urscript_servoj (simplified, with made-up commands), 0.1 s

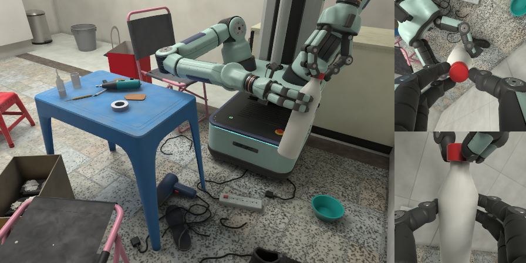R joints 24 92 74 105 36 -9 -62, 593 277 645, 23 97 1, 91 -22 36, 50, tips 0 -42 176, 15 31 177, -15 31 177. L joints -2 2 1 108 -36 60 -60, 556 285 733, 35 -8 -93, -53 80 -27, 24, tips 0 25 176, 15 -26 178, -15 -19 178. Torso joints 79. Camera 1383 370 1011, -72 -43 -54, -52 86 2
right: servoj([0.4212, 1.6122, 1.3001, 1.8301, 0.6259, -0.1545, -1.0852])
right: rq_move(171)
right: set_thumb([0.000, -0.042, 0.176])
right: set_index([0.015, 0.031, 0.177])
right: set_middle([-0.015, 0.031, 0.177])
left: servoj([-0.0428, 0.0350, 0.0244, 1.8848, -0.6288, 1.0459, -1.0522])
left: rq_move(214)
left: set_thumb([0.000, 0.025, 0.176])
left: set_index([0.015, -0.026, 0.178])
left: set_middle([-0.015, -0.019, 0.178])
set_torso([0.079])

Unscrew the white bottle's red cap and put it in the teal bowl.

right: servoj([0.4221, 1.6134, 1.3002, 1.8297, 0.6261, -0.1552, -1.0848])
right: rq_move(196)
right: set_thumb([0.000, -0.008, 0.165])
right: set_index([0.015, 0.004, 0.167])
right: set_middle([-0.015, 0.005, 0.169])
left: servoj([-0.0526, 0.0319, 0.0172, 1.8857, -0.6349, 1.0520, -0.6671])
left: rq_move(241)
left: set_thumb([0.000, 0.003, 0.167])
left: set_index([0.015, -0.008, 0.171])
left: set_middle([-0.015, -0.002, 0.171])
